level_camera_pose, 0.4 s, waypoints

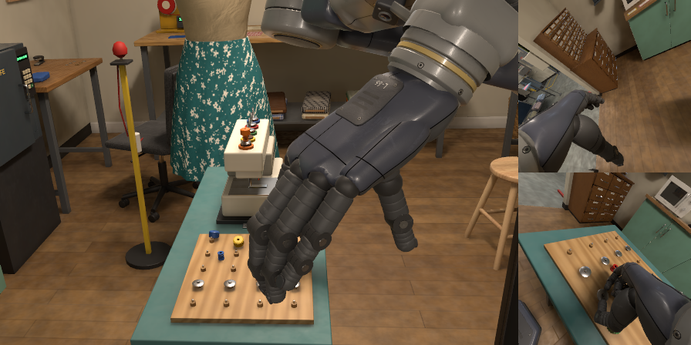R 51 643 967, 5 99 -12, -92 0 -38, 11, tips 17 28 107, 18 63 108, 6 44 73, -10 40 65, -21 39 59. L 51 211 336, 0 100 0, 95 0 31, 96, tips 15 12 123, 21 -106 124, 4 -106 125, -13 -107 122, -28 -104 102. Base. Camera 661, -2 39 92, 100 4 0
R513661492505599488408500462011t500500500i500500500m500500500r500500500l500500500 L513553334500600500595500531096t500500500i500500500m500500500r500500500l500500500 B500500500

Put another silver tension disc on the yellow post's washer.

R512653493505599488408500462000t501510496i502489495m500500495r500500496l501500497
